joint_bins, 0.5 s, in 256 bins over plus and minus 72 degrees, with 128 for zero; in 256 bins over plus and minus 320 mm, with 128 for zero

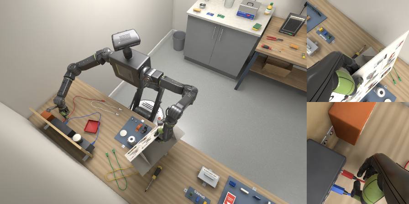R joints 71 44 -80 68 68 -74 123, 604 -320 56, 23 51 -83, 0 -85 -52, 2, tips 18 35 107, 18 59 108, 6 44 74, -10 40 66, -21 39 59. L joints 5 96 27 86 -79 93 -105, 414 503 404, 22 -66 -72, -49 -71 50, 0, tips 16 -43 121, 22 -58 124, 5 -54 122, -10 -44 56, -22 -42 51. Torso joints 437. Base. Camera 691 735 1364, -41 -33 -85, -56 83 -5

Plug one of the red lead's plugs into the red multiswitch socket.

128 128 128 128 128 128 128 0 128 130 128 128 125 128 128 128 128 128 128 128 128 128 128 128 128 128 128 128 128 128 0 128 128 128 128 128 128 128 128 128 128 128 128 128 128 128 128 128 128 128
